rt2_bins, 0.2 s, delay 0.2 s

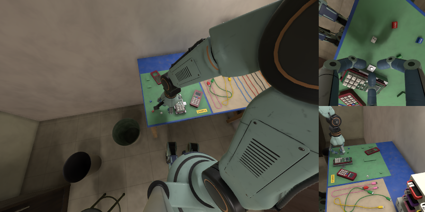R 294 173 37, 0 0 -100, 97 24 0, 25, tips 0 -21 134, 18 10 133, -17 10 133. Base. Camera 35 213 619, 41 2 -91, 5 -100 0

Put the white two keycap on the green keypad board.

0 124 134 123 128 128 128 211 128 128 128 128 128 128 128 128 128 128 128 128
